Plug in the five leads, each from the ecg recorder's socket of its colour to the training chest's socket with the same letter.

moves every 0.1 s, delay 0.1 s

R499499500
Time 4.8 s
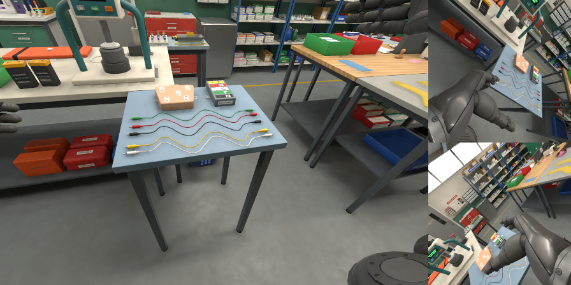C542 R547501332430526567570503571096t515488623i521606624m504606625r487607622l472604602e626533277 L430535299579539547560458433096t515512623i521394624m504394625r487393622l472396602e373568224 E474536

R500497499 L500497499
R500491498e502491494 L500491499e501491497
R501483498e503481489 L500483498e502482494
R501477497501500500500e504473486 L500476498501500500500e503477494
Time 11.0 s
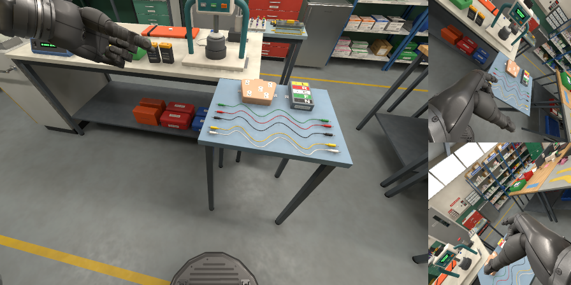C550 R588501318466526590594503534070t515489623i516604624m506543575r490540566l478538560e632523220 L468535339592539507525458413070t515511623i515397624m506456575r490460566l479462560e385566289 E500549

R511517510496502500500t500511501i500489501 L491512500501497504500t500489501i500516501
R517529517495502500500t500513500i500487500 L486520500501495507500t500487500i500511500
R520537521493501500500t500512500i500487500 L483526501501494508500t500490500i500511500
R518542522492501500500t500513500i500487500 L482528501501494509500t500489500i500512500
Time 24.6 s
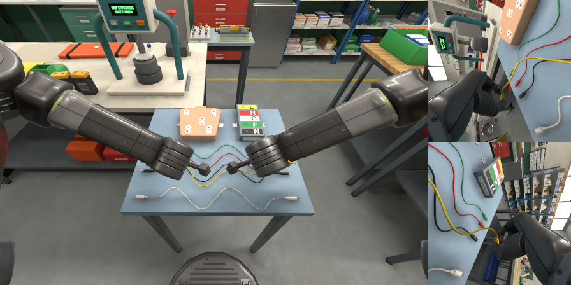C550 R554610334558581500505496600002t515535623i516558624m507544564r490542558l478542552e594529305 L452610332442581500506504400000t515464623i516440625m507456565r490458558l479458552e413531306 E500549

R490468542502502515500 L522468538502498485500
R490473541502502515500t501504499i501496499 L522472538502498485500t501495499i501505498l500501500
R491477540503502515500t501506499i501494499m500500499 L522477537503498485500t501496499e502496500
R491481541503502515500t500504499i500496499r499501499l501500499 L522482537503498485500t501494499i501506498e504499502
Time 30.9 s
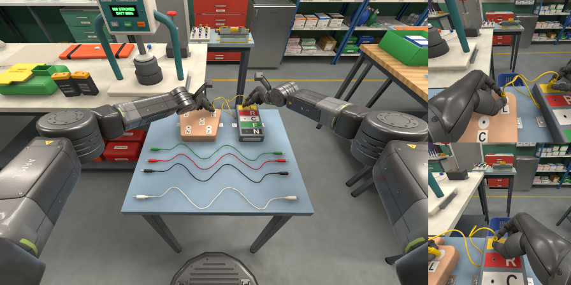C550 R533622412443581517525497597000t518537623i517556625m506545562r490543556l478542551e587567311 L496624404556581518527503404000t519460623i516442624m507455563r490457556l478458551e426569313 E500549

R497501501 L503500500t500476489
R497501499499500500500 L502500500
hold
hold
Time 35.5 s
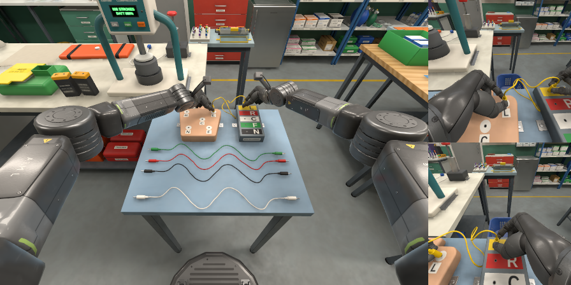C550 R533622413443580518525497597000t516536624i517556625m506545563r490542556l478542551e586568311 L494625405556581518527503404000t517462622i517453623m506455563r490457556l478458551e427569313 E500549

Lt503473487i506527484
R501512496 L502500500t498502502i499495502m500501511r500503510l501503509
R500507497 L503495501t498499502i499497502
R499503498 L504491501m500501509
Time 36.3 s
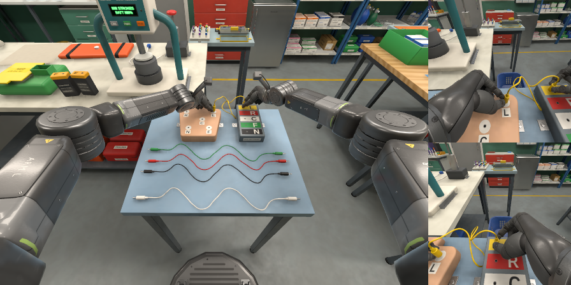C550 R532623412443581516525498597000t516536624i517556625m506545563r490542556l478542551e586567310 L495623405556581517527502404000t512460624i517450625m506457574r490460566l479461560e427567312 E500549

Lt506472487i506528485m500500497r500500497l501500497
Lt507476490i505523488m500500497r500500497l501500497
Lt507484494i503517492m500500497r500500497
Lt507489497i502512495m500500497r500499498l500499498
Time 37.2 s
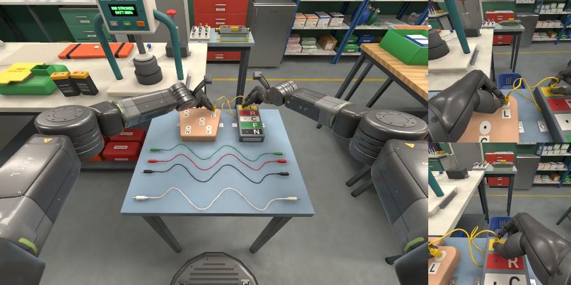C550 R532623412443581516525498597000t515535624i516556625m506545563r490543556l478542551e586567310 L495623405556581518527503404000t511460624i517451625m506457570r490459562l479460556e427567312 E500549

Rt500499500i500501500r500499500 Lt504511500i498484501m500500505r500501503l500500503
Rt500499500i500502500 Lt503511500i497482501r500501503
Rt500499500i500502500 L502496498t502510500i498489499r500500502
Rt500495500i499506500m500500502r500500501l500499501 L504494496t502506500r500500502l500500501
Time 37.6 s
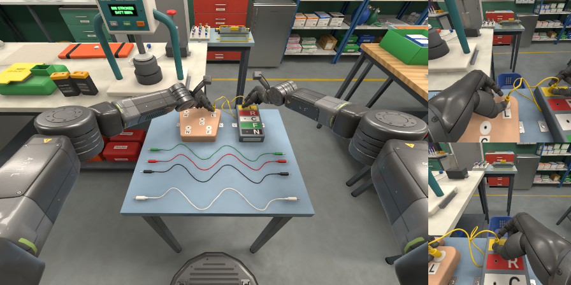C550 R532623412444581516525498597004t515533624i516558626m506545563r490542556l478542551e586567310 L495623405556581517527502404008t514469624i515437626m506457574r490460565l479461559e426568312 E500549

Rt500494500i499507500r500498503 L505493495t501502500
Rt500496500i499505500m500499507r500499506l501498505 L504495495t500499500
Rm500499504r500499504l501499503 L502496497
Rm500499507r500500503l501499506
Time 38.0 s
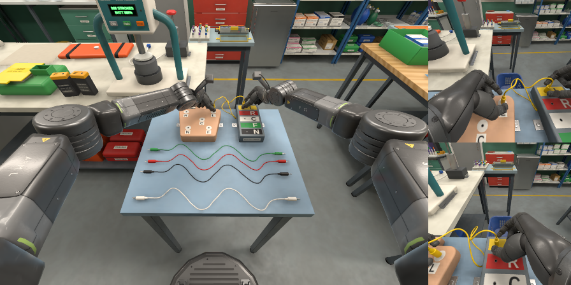C550 R532623412444581516525498597012t515528624i515565626m506544567r491540560l478540554e585567310 L497621404556581518527502404012t515472624i515435625m506456575r490460566l479461559e426567312 E500549

Rm500500505r500500502
Rt500501500m500500505l500499504
Rr500500502l500500502 L500499499t500498500i500502500
Rr500500502l500500501 L501499499t500495499i501506498m500500499r500500499
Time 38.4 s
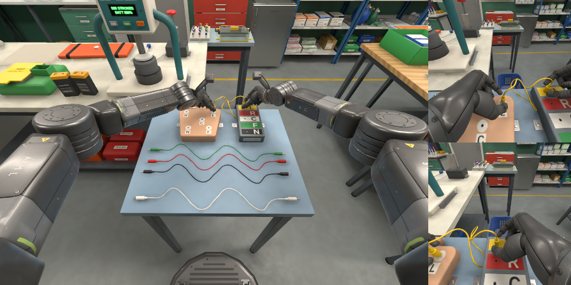C550 R532623412444581516525498597011t515528624i515565626m507544573r491540563l479539559e586567310 L497621404556581518527502404011t515471624i515435625m506456575r490460566l479461559e426567312 E500549

L501499498t500499500i500501500m499500500
Rr499500502 Lt500495499i501506499m500500499
Lt501489497i502511497m500500497r500500497l500500498
Lt500499500i500501500m501500500r499500500l500501500
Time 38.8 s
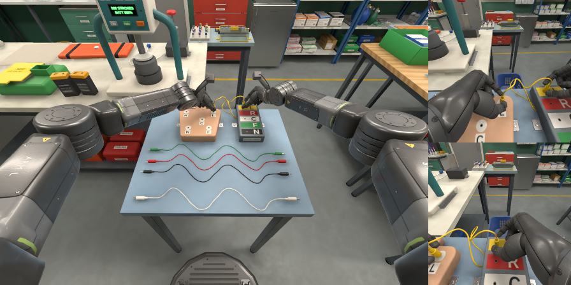C550 R532623412443581516525498597011t515529624i515565626m507544574r490540566l479539560e585567310 L497621403556581518527503404002t515466623i516442624m506456573r490460565l479461559e426567312 E500549

Lt500505501i499494501m500500501r500500501
Lt500499500i500501500
L500499499t502483494i503517493m499500498r500499499l501499499
Lt504469486i506531485m500500497r500500497l501499497
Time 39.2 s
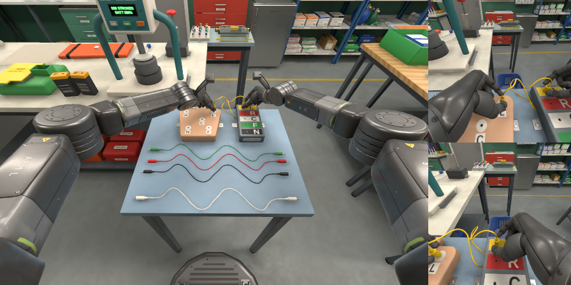C550 R532623412443581516525498597011t515529624i515565626m507544574r490540566l478539560e586567310 L497621403556581518527502404003t515467623i516441625m506456574r490460566l478461559e426567312 E500549

Lt504467483i506531482m500500497
Lt504468484m500500497r500500497l500500497
Li506530483m500500497r500500497
Lm500500497l500500498
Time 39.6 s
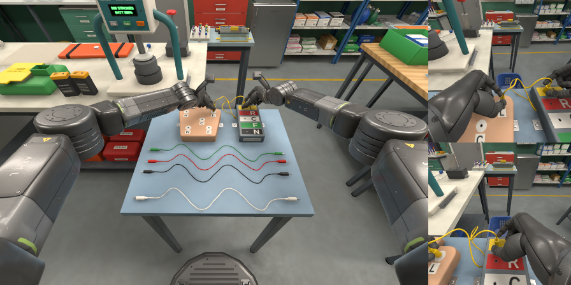C550 R532623412444581516525498597011t515529624i515565626m507544574r490540566l478539560e586567310 L497621404556581518527502404000t515463623i517444624m506456569r490460561l479460555e426567312 E500549

Lm500500497r500500497l501499498
hold
Lm500500497r500499497l500499498
hold
Lm500500497l500499498
Lm500499498r499499499
hold
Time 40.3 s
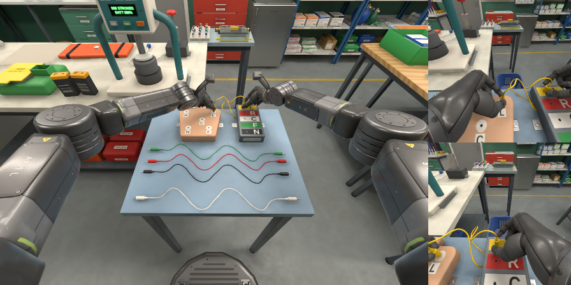C550 R532623412444581516525498597011t515529624i515565626m507544574r490540566l478539560e586567310 L497621404556581518527502404000t515463623i517443624m506456564r490459557l479459552e426567312 E500549

L499499498
L498499499m500500499r500499499l500500499
L498499499
hold
hold
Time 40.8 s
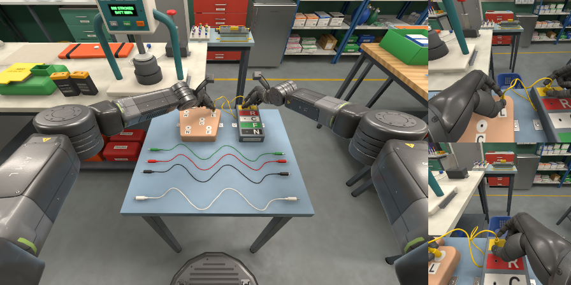C550 R532623412443581516525498597011t515529624i515565626m507544574r490540566l478539560e585567310 L497621404556581517527502404000t515463623i517443624m506455563r490458556l478458551e426567312 E500549

hold
L498499499
L497499499
hold
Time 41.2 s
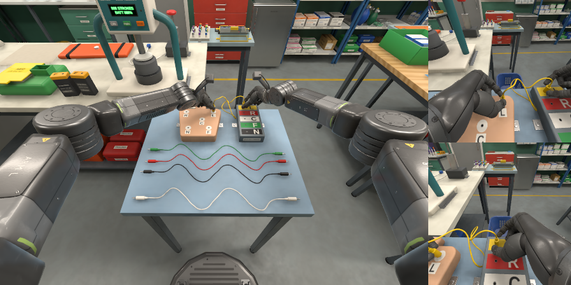C550 R532623412443581516525498597011t515529624i515565626m507544574r490540566l478539560e585567310 L497621404556581517527502404000t516463622i517443624m507455562r490458556l478459550e426567312 E500549

hold
hold
L500500499
L500503498
L499507497
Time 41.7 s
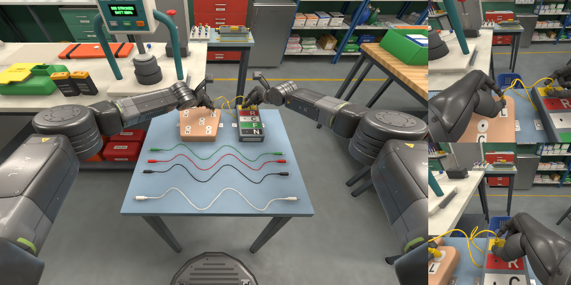C550 R532623412443581516525498597011t515529624i515565626m507544574r490540566l478539560e585567310 L497621404556581518527503404000t516463622i517443624m507455562r490458556l478459550e426567312 E500549

L498511497e503503500
L498514497
L498517497
L498518497
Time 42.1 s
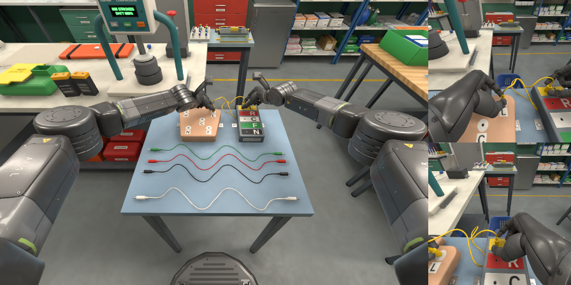C550 R532623412443581516525498597011t515529624i515565626m507544574r490540566l478539560e585568311 L496622404557580519527503404000t517463622i517443624m507455562r490458556l478459550e426568312 E500549

R500499500 L499517497
hold
L505499498i505526485r500499500
L505495498t503479489i505523487
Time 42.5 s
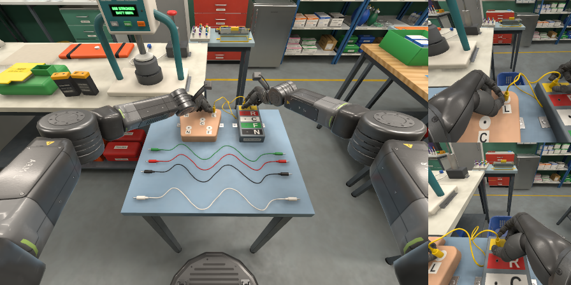C550 R532623412444581516525498597011t515529624i515565626m507544574r490540566l478539560e586567310 L495627403556581518527503404000t516456620i517448622m507455562r490458556l478459550e427569312 E500549

L506490499t500504503i499496502m500501512r500502510l501502509
L506488500t500501502i499499501m500501510r500502508l501502508
L506489499t500503504i499492503m500500510r500502508l500502507
L505492498t502500502
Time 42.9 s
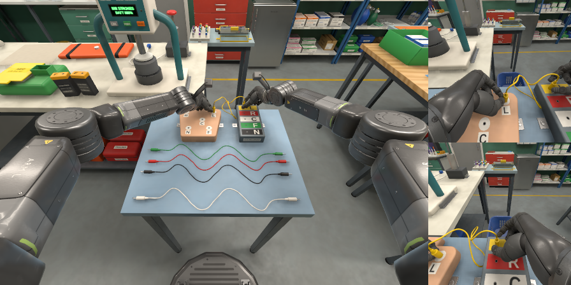C550 R532623412444581516525498597011t515529624i515565626m507544574r490540566l478539560e586567310 L496624404556581518527502404000t512459622i516445624m507457572r490459564l479461558e426568311 E500549

Lt503499502
Lt505494498i501508497m499500500
Li501509497m500500498r500499499l501499499
Li501507498
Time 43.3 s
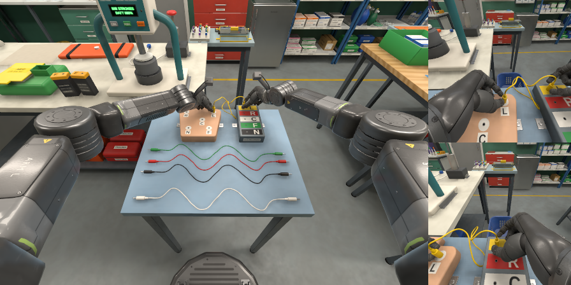C550 R532623412444581516525498597011t515529624i515565626m507544574r490540566l478539560e586567310 L496623404556581518527502404000t511458624i516443625m506456574r490460566l478461559e426568312 E500549

Lt504499499i500502499r500500499
Lt504507501i499495501m500500501r500500501l500500501
Lt504512501i499491501
Lt504512501i499491501r500500501
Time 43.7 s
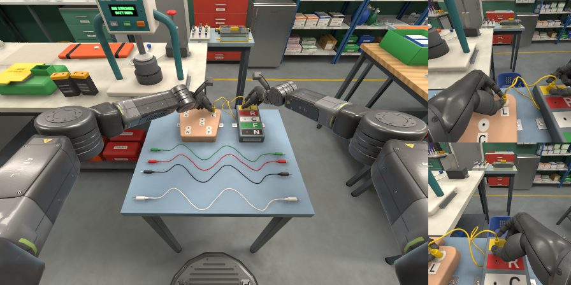C550 R532623412444581516525498597011t515529624i515565626m507544574r490540566l478539560e586567310 L496623404556581518527502404000t512462623i516442625m507456573r490460565l479461559e426568312 E500549

L502498499t503509500
Lt501503500
hold
R499498498 L498498498
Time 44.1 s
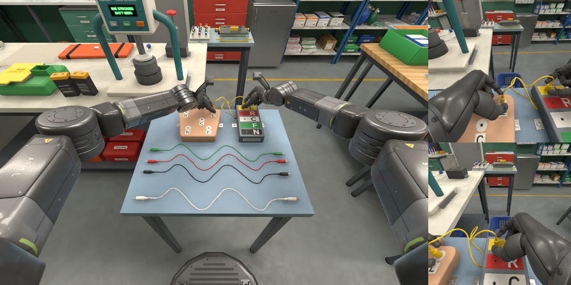C550 R532623412443581516525498597011t515529624i515565626m507544574r490540566l478539560e586567310 L497623404556581518527502404012t515472624i515435625m507456574r490460566l479461559e427568312 E500549

R502493497 L496493498
R506486496500500499500 L493486497500500501500
R511474493500500496500 L488475494499500504500
R513466489499499493500 L483466490499501508500e483473499
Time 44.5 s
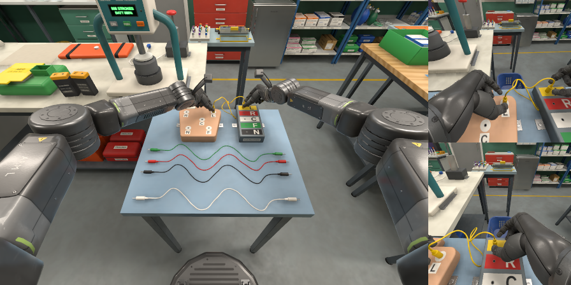C550 R534620411444582516525498597011t515529624i515565626m507544574r490540566l478539560e587566309 L495620403555582517527502404012t515472624i515435625m507456574r490460566l479461559e425566311 E500549

R513464483497498487500 L479464486499502513500e485467500
R511469478496498483500 L478469481498503517500
R509475473497498481500 L477476478497503519500
R508482469496498480500 L476483476497502520500
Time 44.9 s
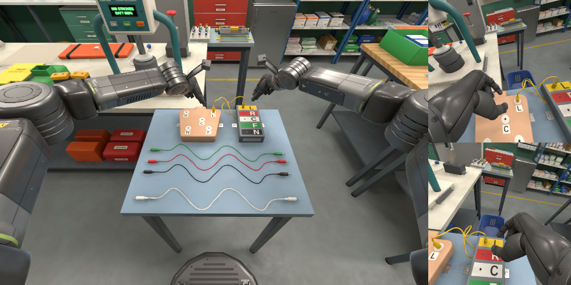C550 R541606402465593512522496597011t515529624i515565626m507544574r490540566l478539560e596551307 L484605396534593513522506403012t515472624i515435625m507456574r490460566l479461559e416551310 E500549

R507486468496498480500 L475488475497502520500
R507491468496498481500e504477495 L475492474497503520500
R508495467496498480500 L474495474497503520500
R508498467496498480500 L475498474497503519500e494482495
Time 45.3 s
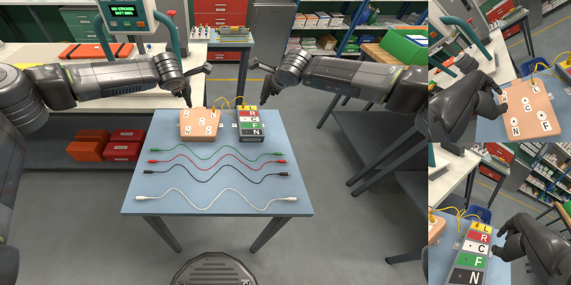C550 R546602389493599507519494598011t515529624i515565626m507544574r490540566l478539560e599541304 L473602385507599509517508402012t515472624i515435625m507456574r490460566l479461559e411543308 E500549

R507502466496497480500 L475502474497502520500
R507506466496497481500 L475505474497502520500
R507510468496498481500 L475510474497503519500
R507515468496498480500 L475516474497503520500
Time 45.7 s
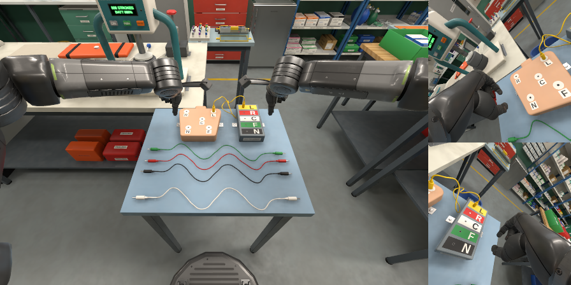C550 R550603377517598504514494599011t515529624i515565626m507544574r490540566l478539560e600537303 L462603375482598505512508401012t515472624i515435625m507456574r490460566l479461559e409538306 E500549

R507520467496498480500 L475521474497502520500
R508524467496498480500e487500508 L476524475497502520500e504501502
R508526469496498480500e483503511 L478526476497503519500e506503503
R507527472496498480500 L480526478497503520500e510507506
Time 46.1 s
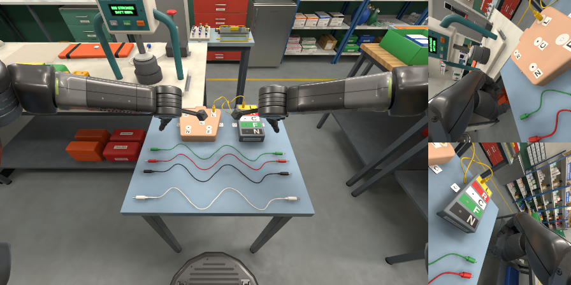C550 R556614362549587500509495599011t515529624i515565626m507544574r490540566l478539560e594537306 L450614363452588502505506400012t515472624i515435625m507456574r490460566l479461559e410538307 E500549

R505527477496499481500 L483527481497502520500e516512509
R503526482496499481500 L487526485498502520500e522514511
R501522488496498480500 L492522490498503519500
R500518492496498481500 L497518494497503518500e520524509
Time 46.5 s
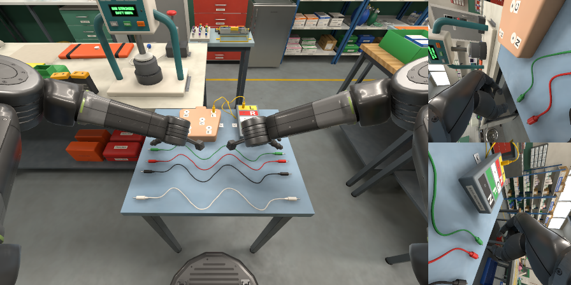C550 R558624354572570497506498600011t515529624i515565626m507544574r490540566l478539560e583543312 L443624357429570501500503400012t515472624i515435625m507456574r490460566l479461559e417543311 E500549

R499511496498499485500 L499512497498502515500e517523507
R499507497498499489500 L500508497499501512500
R500502498499499494500
R500500499 L501499499500500502500
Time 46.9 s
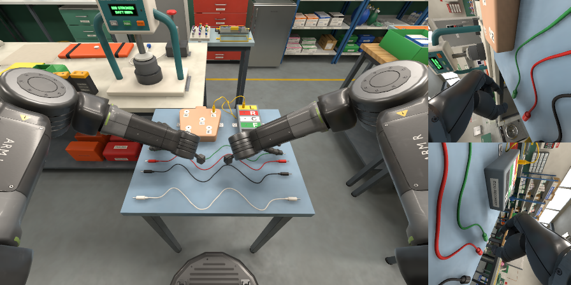C550 R558627353582557496504500600011t515529624i515565626m507544574r490540566l478539560e576546314 L443628356418557502498500400012t515472624i515435625m507456574r490460566l479461559e423549312 E500549

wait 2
R500499499
hold
R501499499 L500500499
R501499500
hold
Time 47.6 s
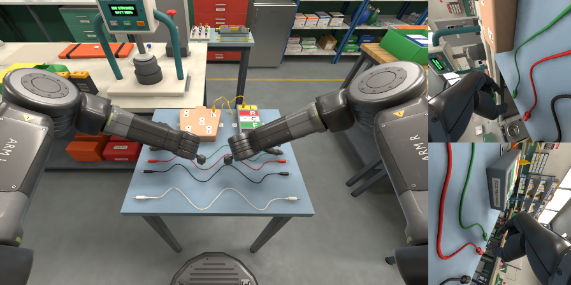C550 R558628353582557497504500600011t515529624i515565626m507544574r490540566l478539560e575547315 L443628356418557501498500400012t515472624i515435625m507456574r490460566l479461559e423550313 E500549

hold
hold
R500506499 L500506500
R500514500 L500513501
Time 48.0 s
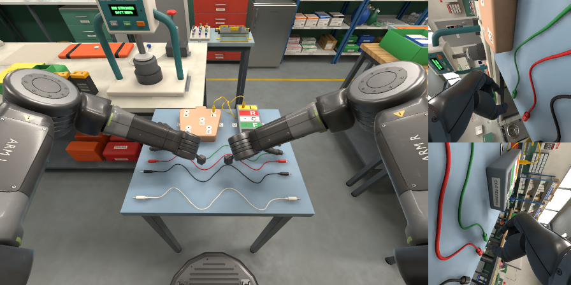C550 R559628353582557497504500600011t515529624i515565626m507544574r490540566l478539560e575547315 L443629357418557501498500400012t515472624i515435625m507456574r490460566l479461559e424551313 E500549

R500518501 L500517501
R500516500 L501515501500501500500
R500511499 L501511499
R500506499500499500500 L500506499
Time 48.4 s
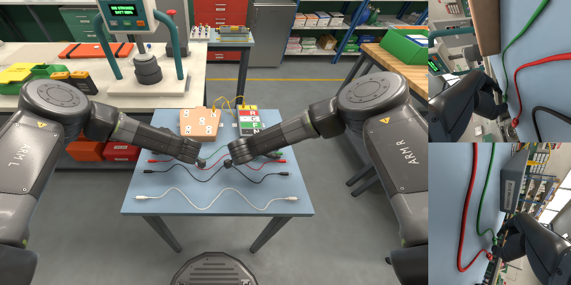C550 R559635354582556496504500600011t515529624i515565626m507544574r490540566l478539560e573552315 L443635357417556502498500400012t515472624i515435625m507456574r490460566l479461559e425555313 E500549

R500502499 L500502499
Ri500501500
hold
Rt501499500 Li500501500
Rt501502500i501497500 Lt500497500i500503500
Rt501504500i501495500 Lt500495500i500505500
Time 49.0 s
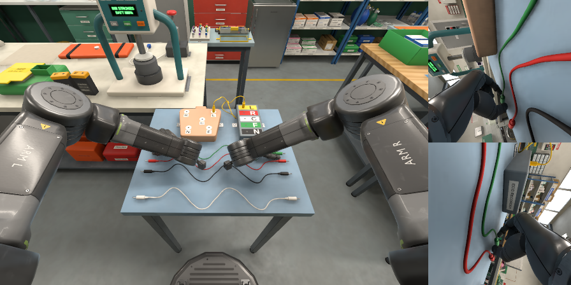C550 R559636354583556497504500600011t514529624i515565625m507544574r490540566l478539560e572553316 L443636357418557502498500400012t515472624i515435626m507456574r490460566l479461559e425556314 E500549

Li501506500
R500501499499500500500t501504500i501494500 Lt501496500i501507499
Rt501504500i501493500 Lt500496500i501508499
Rt500504500i501493499 Li501507499
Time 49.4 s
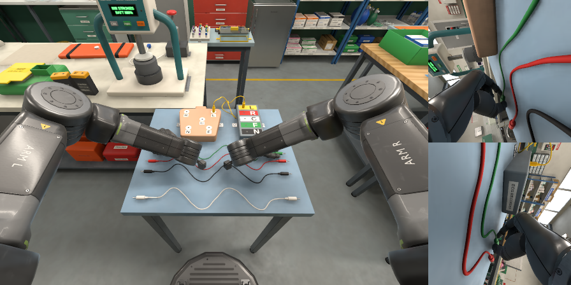C550 R558636354583556497504500600005t515533624i515562626m507544574r490540566l478539560e572553316 L443636358418557502497500400005t515467624i515439626m506456574r490460566l479461559e425556313 E500549

Rt500504500i501491499 Lt500496500i501506500
Rt500504500i501491499 Lt501499500i501504499
Rt500501500i501494499 Lt501494498i501509497m500500499r500500499l500500499
Rt501506498i502491496m500500499r500500499l500500499 Lt501488496i502514495m500500497r500500497l500500497
